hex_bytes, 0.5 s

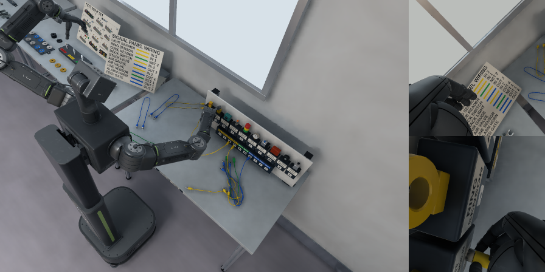R 161 1244 1114, -22 38 90, 27 91 -32, 2, tips 13 29 89, 15 47 94, 6 38 53, -8 36 47, -19 35 43. L -522 803 1168, 0 100 0, -66 0 -75, 81, tips 13 10 103, 18 -89 104, 3 -90 105, -11 -90 102, -24 -88 86. Base. Camera 1390, 10 79 60, 99 -13 0

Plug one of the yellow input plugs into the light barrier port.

7D98097F27F87FE80ECDF7EB72F8457C694385C7F37E886B8017EA87180D7DE85180C7FF7FC800800800000800800800800800800800800800800800800800800800800800800
